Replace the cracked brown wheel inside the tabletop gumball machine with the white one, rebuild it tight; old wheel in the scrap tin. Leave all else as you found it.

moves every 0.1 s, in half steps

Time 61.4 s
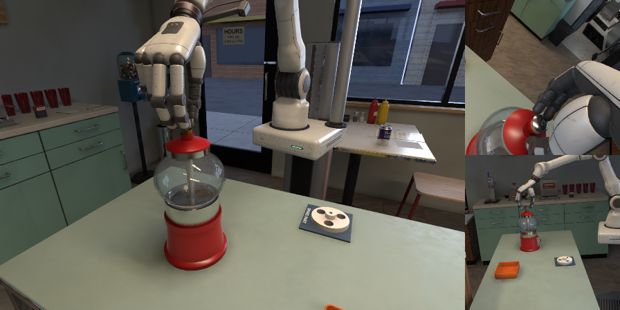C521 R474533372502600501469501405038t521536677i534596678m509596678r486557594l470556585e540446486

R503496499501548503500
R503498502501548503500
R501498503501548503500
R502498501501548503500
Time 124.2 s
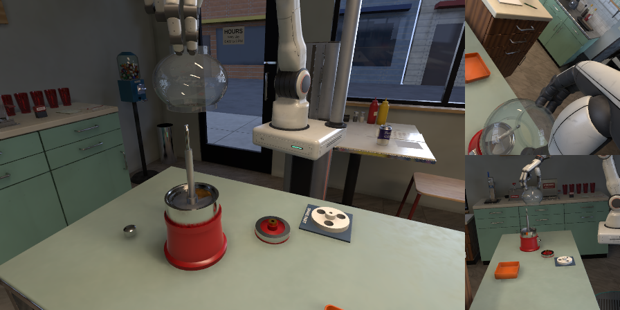C521 R476499387500600498500498400072t522518677i534611678m509611678r486561580l469560572e542444493

R517518605501496498500
R516520607
R518522608503498499500
R516532602503498499500
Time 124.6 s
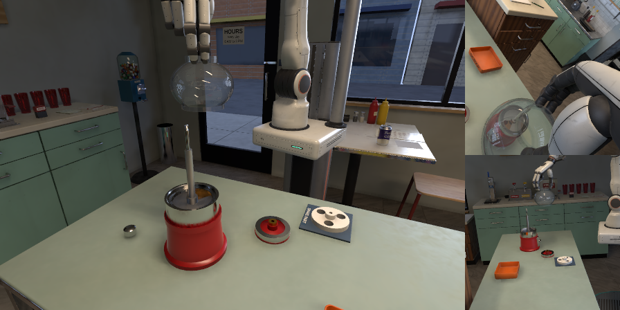C521 R479504409500600497502497400072t522518677i534611678m509611678r486561579l469560572e554441506

R514546594
R512566582504498498500
R511582564
R505598542
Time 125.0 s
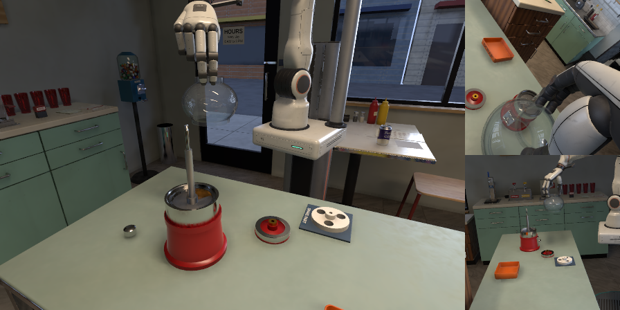C521 R482519425501600497503497400072t522518677i534611678m509611678r486561579l469560572e563441512

R503604523503498499500
R501604510
R500608504
R499606502
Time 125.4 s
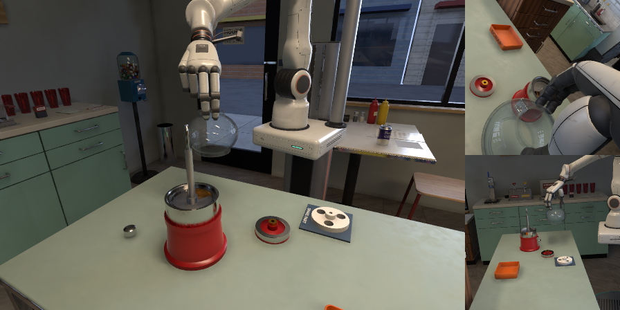C521 R482543427501600498504498400072t522518677i534611678m509611678r486561580l469560572e559441510

R500604500
R502604501
R502604501
R499596502
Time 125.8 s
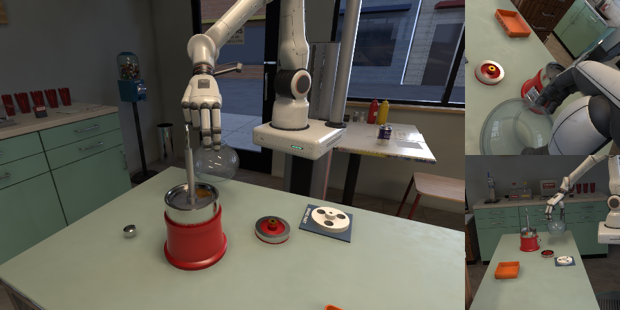C521 R482566427502600499504499400071t522518677i534612678m509610677r486561580l469560572e549442504

R499586502
R500562500i498487498m499491498
R502542501
R500516500
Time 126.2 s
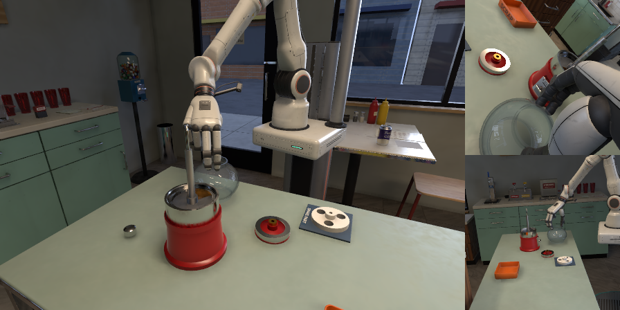C521 R482579427501600499504499400071t522518677i533612678m508609677r486561580l469560572e540444499

R501502503
hold
hold
hold
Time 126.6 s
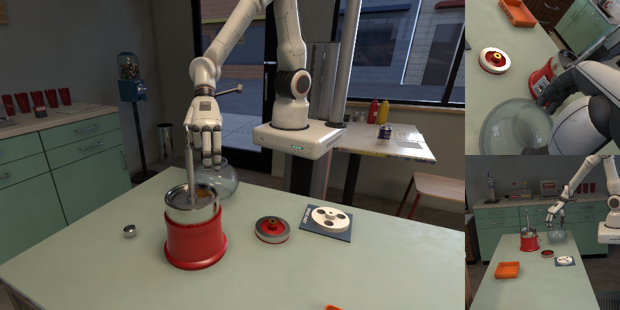C521 R482579428501600498504498400071t522518677i533612678m508609677r486561580l469560572e540444499

hold
R501498498
hold
hold
hold
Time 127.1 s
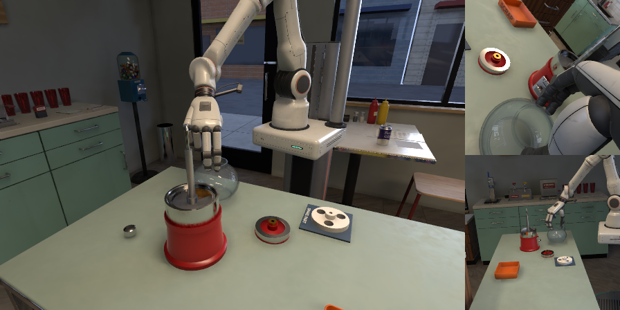C521 R482580427501600498504498400071t522518677i533612678m508609677r486561579l469560572e540444499

R495502501502500497500
R488506500501500494500
R491512499
R497514501501500498500
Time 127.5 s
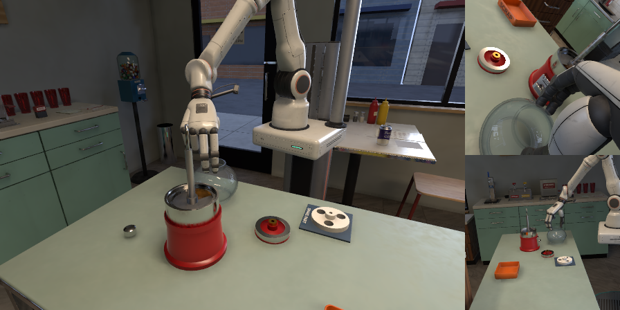C521 R481581427504600499504499400071t522518677i533612678m508609677r486561580l469560572e536445497

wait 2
R501502503
hold
Rt501518498i499490499m501494499
Rt500506500i500497500m500498500
Rt500499500i500501500m500501500
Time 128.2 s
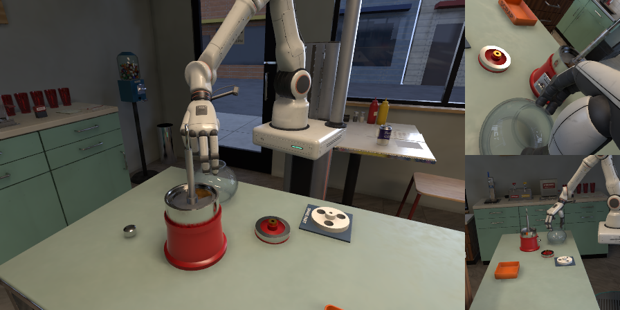C521 R481582427504600500503499400072t522517677i534612678m508610677r486561580l469560572e535445497

R502502501t500499500i500501500
Rt500499500i500502500m500502500
Rt500498500i500502500m500502500
Rt500495500i500506500m500508500r500499502l500499502
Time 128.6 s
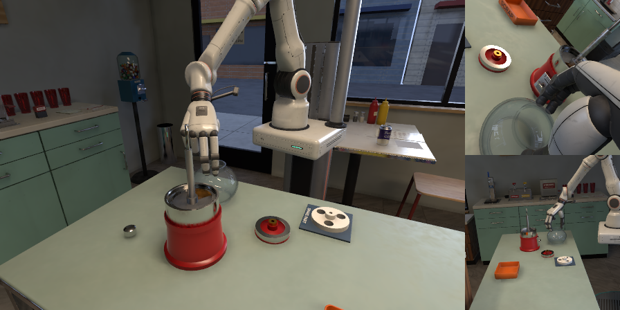C521 R481583427504600500504500400078t522515677i534615678m508612677r486561580l469559572e535445496

Rt500490500i500510500m500513500r500500505l500500504
Rt500492500i500510500m500512501r500497508l500499505
Rt500496500r500499504l501497508
Rr500496506
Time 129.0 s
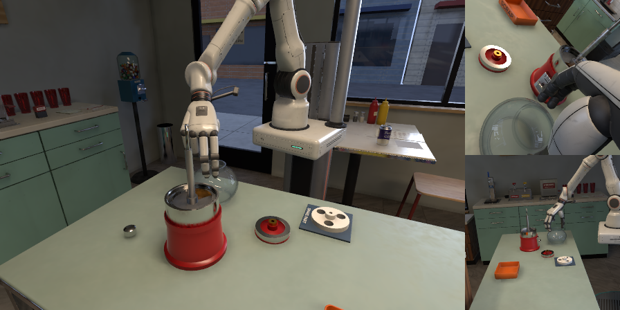C521 R481583427504600500504500400098t521507677i534625678m508625678r486559587l469557579e535445496

Rr500498507l501499503
R500496500t500503500i500498500m501497500l501499503
R501480498t500509500i500492500m501492500
R506462494t500511500i500488500m500488500
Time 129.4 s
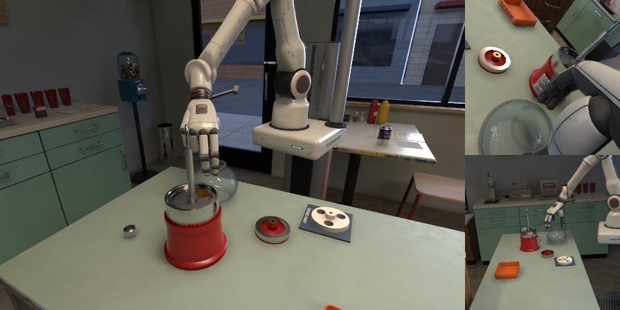C521 R481580427504600500504500400087t522512677i534620678m509620678r486557594l470555584e536445497

R519446476t500511500i500488500m500488500
R532436458t500510500i500488500m500487500
R540434444499502502500t500510500i500488500m500487500
R544436438497502501500t500509500i500488500m500487500
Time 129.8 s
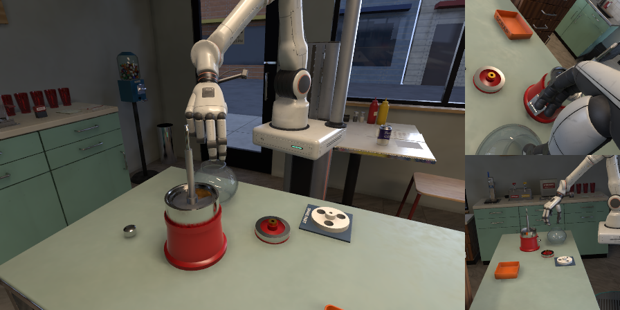C521 R488567417503600500502500400057t522525677i534604678m509603678r486557594l470555584e546442501

R543436435t500509500i500488500m500488500
R537434433497500501500t500510500i500494500m500494500
R527430430497502501500t500511500i500495500m500497500
R514430432t500504499i500496499m500496499r500500499
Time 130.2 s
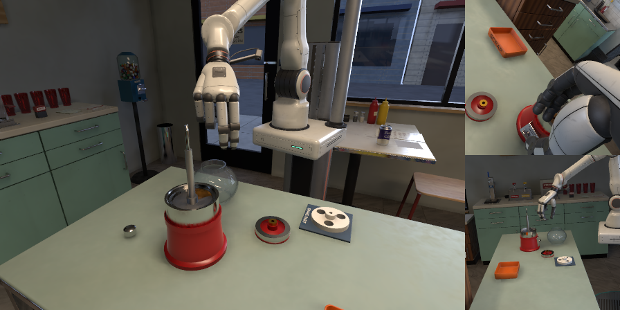C521 R495552402502600499502499400036t522538677i534594678m509594678r486557594l470555584e552442503

R498426432496502500500t500501500i500498500m500499500r500501500
R483426434t500502500i500499500m500499500
R467428439497502501500t500511498i499496499m500496498r500501498l500501498
R455434443t500502500i500501500m500501500r500500501l500500501
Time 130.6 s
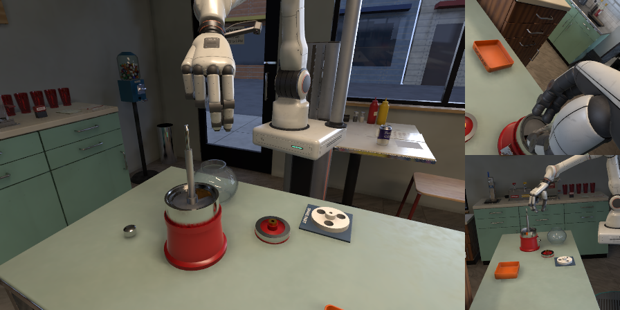C521 R490537387501600498500498400026t522544676i533591677m509590677r486558593l469556583e549442498

R445438447497502501500i500501500r500500501
R439448450l501500501
R441470454496500502500
R453500461
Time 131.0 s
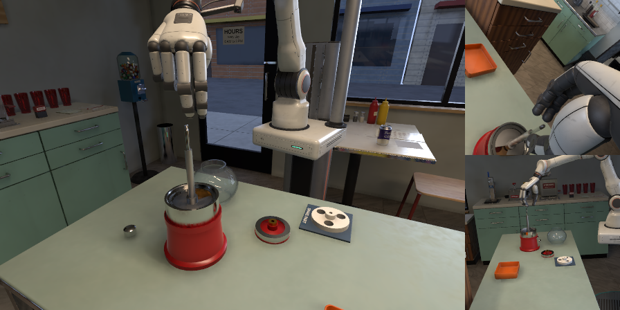C521 R478528375501600497500497400032t522540677i533593678m509593678r486557594l470556585e540445489

R467532474496502502500
R477556484
R490556494
R497542501
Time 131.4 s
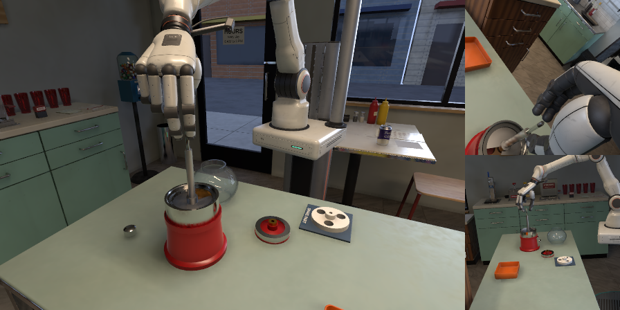C521 R474538372501600497499497400032t522540677i533593678m509593678r486558594l470556584e535448483

R501520503
hold
R501498503
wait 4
R501498505
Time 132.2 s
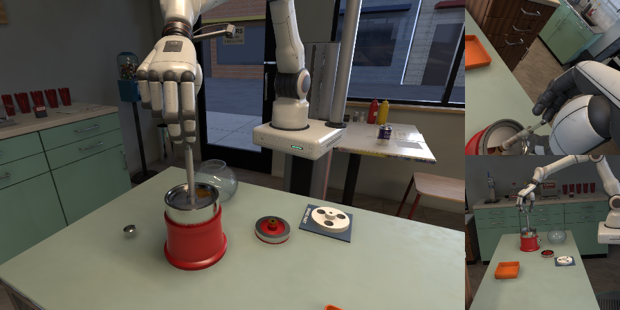C521 R474540372500600496499496400032t522540677i533593678m509593678r486557594l470556584e534449482

hold
R501498503
hold
hold
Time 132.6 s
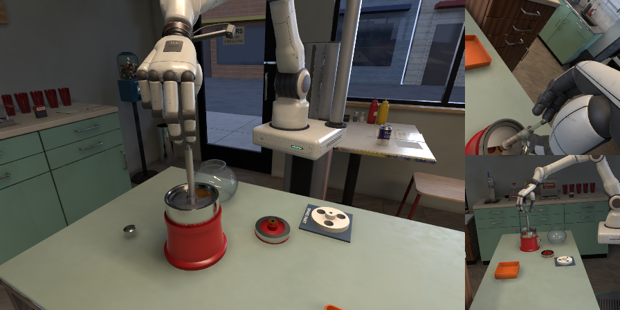C521 R474540372500600496499496400032t522540677i533593678m509593678r486557594l470556584e534449483

R501512503
R501528503
R501538503
R501538503
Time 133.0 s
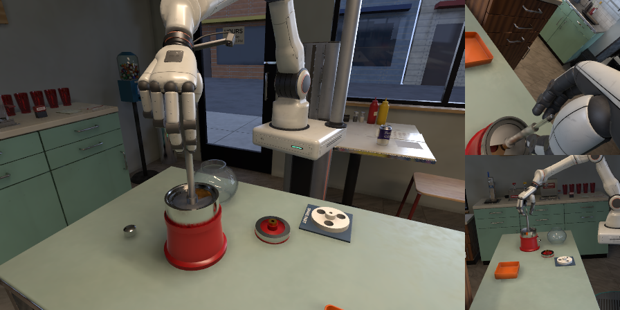C521 R474546372500600496499496400032t522540677i533593678m509593678r486558594l470556584e533449481

R501530503
R501524503t500504500i500498500m500497500
R501512503t500506500i500496500m500495500
R501504503m500494500
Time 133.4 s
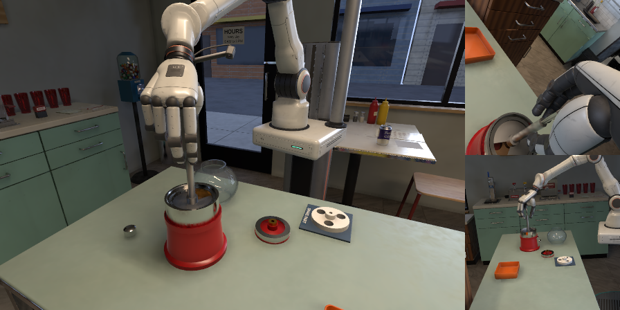C521 R474552372500600496499496400027t522543677i533591678m509590678r486557594l470556584e532450480

Rt500505500i500496500m500494500
Rt500504500i500496500m500494500
Rt500504500i500496500m500494500
Rt499504500i500496500m500494500
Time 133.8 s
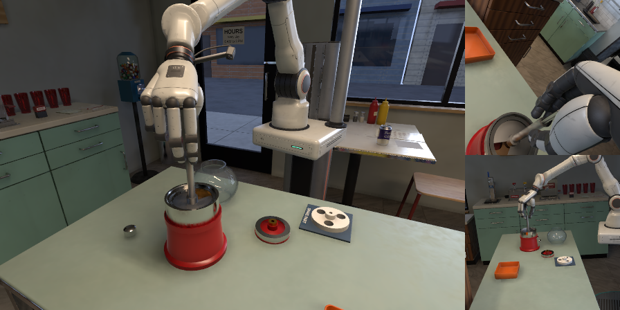C521 R474552372500600496499496400016t522548677i533586678m509584678r486557594l470556584e532450480

Rt499505500i500496500m500494500
Rt500505500i500496500m500494500
Rt500500499i500496500m500499499
Rt500499499i500495500
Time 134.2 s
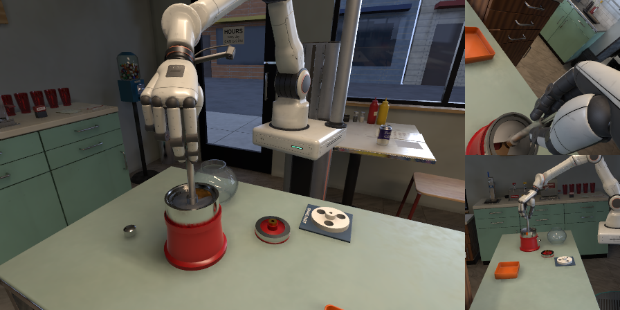C521 R474552372500600496499496400007t522551677i534581678m509578679r486557594l470556584e532450480

Rt500503499i500500499m500497499
Rt501508498i500500499m500494498r500500498l500500499
Rt501511498i499499499m499493498r500500496l500500496
Ri499497500r500500496l501500496
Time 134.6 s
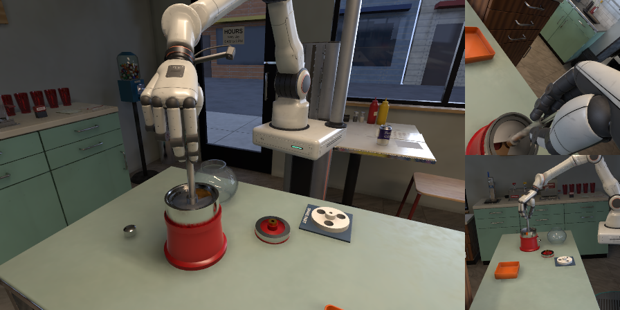C521 R474552372500600496499496400006t522553676i534581678m509578678r486557592l470556583e532450480

Ri499496499r500500496l501501496
Rr500500496l501501496
R502498501r500500496
R502486501m500495498r500501496l500501497
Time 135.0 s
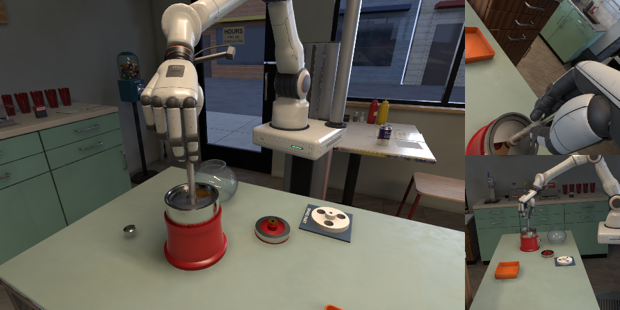C521 R474552372500600496499496400005t522553677i533580678m508577679r486557587l470557578e532450480

R501470503r500501496l500501497
R501448503
R501432503t499508498r499501496l500501497
R501424503
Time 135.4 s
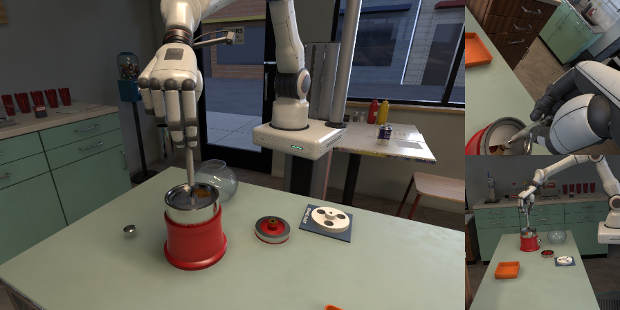C521 R474542372500600496499496400005t522553677i533580678m509577679r486558582l470558574e534449483

R502418501t499509497r499501498l500501498
R502416501t500510497m500494497r500502498l500501499
R501416503t500511496i499496498
R501416503t500512496i499495498r500502499
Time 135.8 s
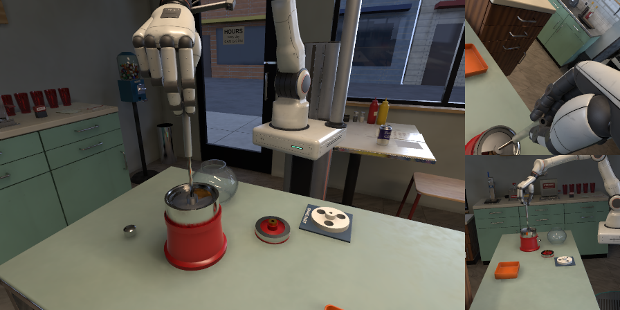C521 R474526372500600496499496400005t522553677i533580678m509577679r486560580l469559572e537447485

R501418503
R501422503m499493497
R499426502
R491452499
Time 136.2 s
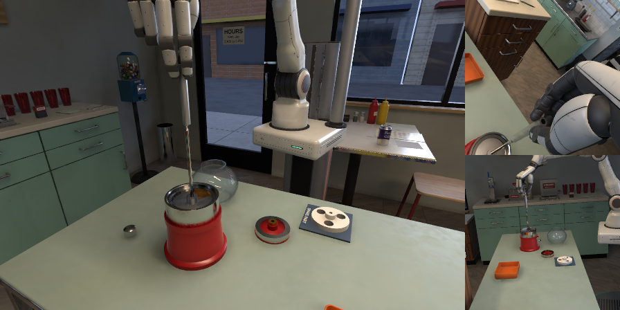C521 R473507371500600496499496400004t522554677i533580677m509577679r486561579l469560572e537447486

R479484497501502498500
R465526493501504498500
R458556489500506500500
R450574487499506502500
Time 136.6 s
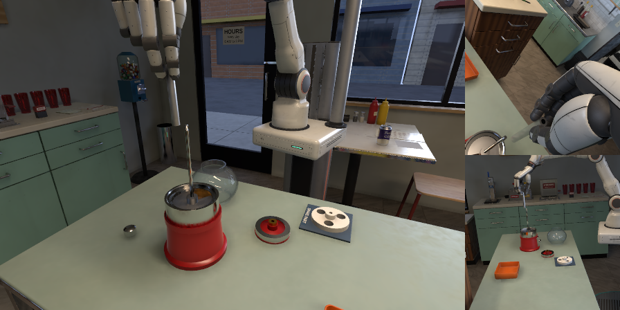C521 R467511369501600497496497400004t522554677i533580677m508577679r486561579l469560572e532449482

R445580486497506501500
R443584487497506501500
R441586486499508502500
R442586484499508502500
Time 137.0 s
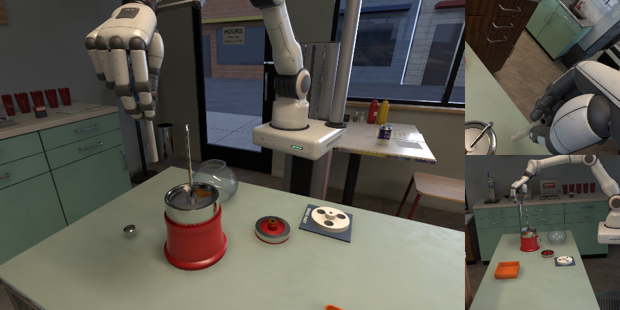C521 R454530366501600497492497400004t522554677i533580677m508577679r486561579l469560572e524455475

R444584485499506502500
R443586487496506502500
R443586487496508502500
R447588487
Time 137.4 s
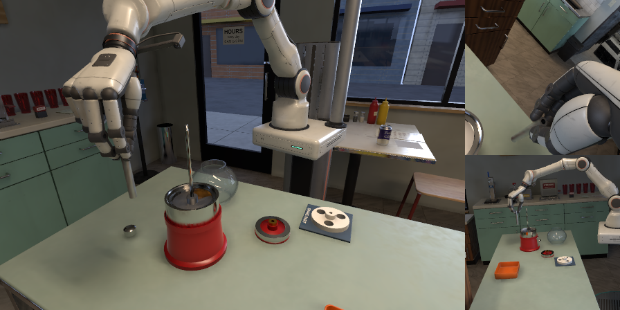C521 R443546363501600496488496401004t522554677i533580677m508577679r486561579l469560572e515464468

R453590486498506503500
R459596490498506503500
R469596493
R479594497499502502500
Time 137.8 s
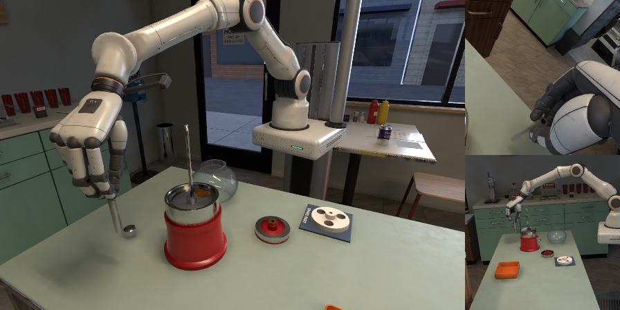C521 R433569359500600496484496401004t522554677i533580677m508577679r486561579l469560572e506475462

R488584497499502502500t499511497
R494562499
R497540501
R501518503
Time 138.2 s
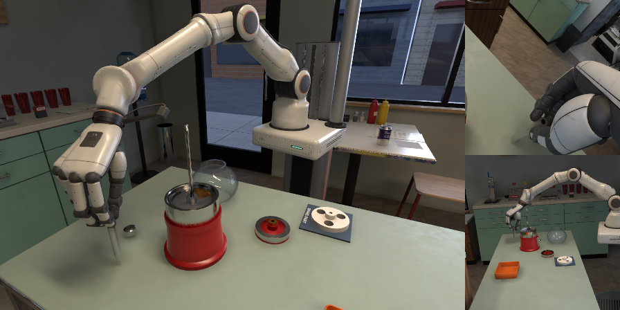C521 R431584359500600496483496402004t521553677i533580677m508577679r486561579l469560572e503481460

Rt499507497i499497499m500495497
hold
R502498501
Rt499508498m500496498
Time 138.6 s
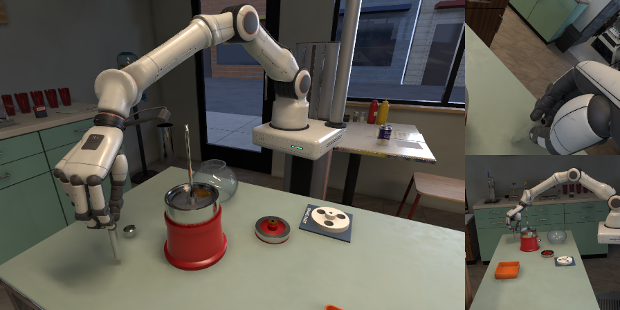C521 R431584359499600496483496402005t521553676i533580677m509577678r486561579l469560572e503481460

hold
R502496501
hold
R500498500
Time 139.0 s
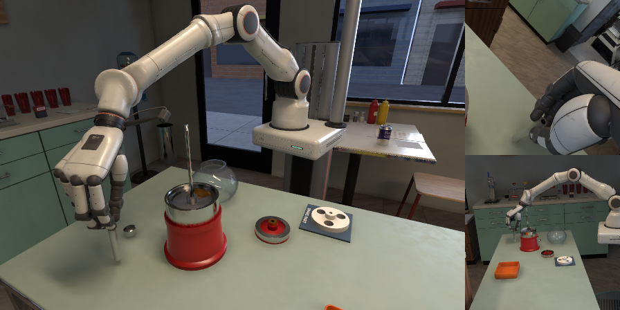C521 R431584359499600496483496402005t521553677i533580677m509577678r486561579l469560572e503481460

R500498500
hold
hold
R502506504
R502514504
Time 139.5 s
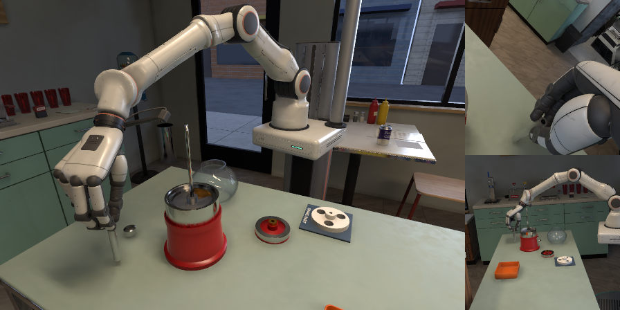C521 R431585359499600496483496402005t521553677i533580677m509577678r486561579l469560572e503481459

R502518501
R500516500
R501508503
hold
